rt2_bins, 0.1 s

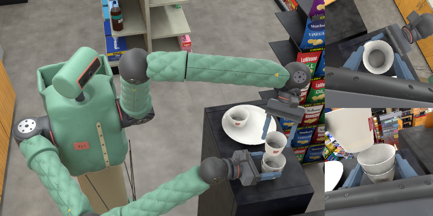R 681 564 46, 8 98 -17, 100 -8 1, 71. L 657 573 145, 47 -43 -77, -68 -73 -1, 66. Camera 1289 31 1101, -67 18 -72, 30 95 -3

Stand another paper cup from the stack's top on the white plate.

0 128 128 128 128 128 128 97 111 133 127 128 128 118 106
